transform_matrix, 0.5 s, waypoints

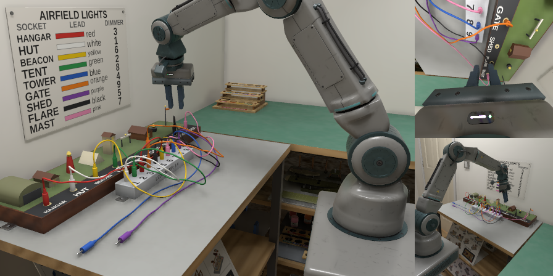R 596 -190 158, 5 -28 -96, 99 16 0, 21. Base. Camera 138 847 426, 31 -90 -31, -94 -33 0
matrix: -0.153 0.987 0.045 0.596 0.948 0.160 -0.275 -0.190 -0.279 0.001 -0.960 0.158; gripper: 0.021
base: 0.000 0.000 0.000

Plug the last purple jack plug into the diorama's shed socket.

matrix: -0.039 0.999 -0.014 0.552 0.969 0.042 0.244 0.005 0.245 -0.004 -0.970 0.163
